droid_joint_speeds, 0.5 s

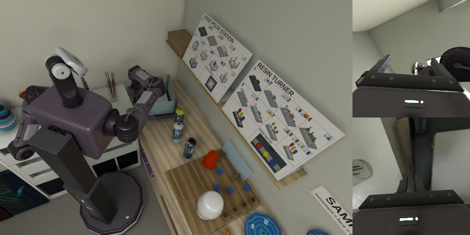R joints 90 4 -112 63 -60 14 -61, 557 28 83, 1 17 -99, 55 -82 -14, 19. L joints -43 13 -13 135 8 90 99, 230 188 428, 0 0 100, -95 32 0, 110. Torso joints 825. Base. Camera -342 -529 1174, 61 15 -78, 34 -94 9

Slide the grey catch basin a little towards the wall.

[-0.04, -0.03, 0.01, -0.07, -0.02, 0.00, -0.02, 0.83, 0.00, -0.01, 0.01, 0.00, 0.00, 0.00, 0.01, 0.00, -0.001, 0.000, 0.000, 0.000]
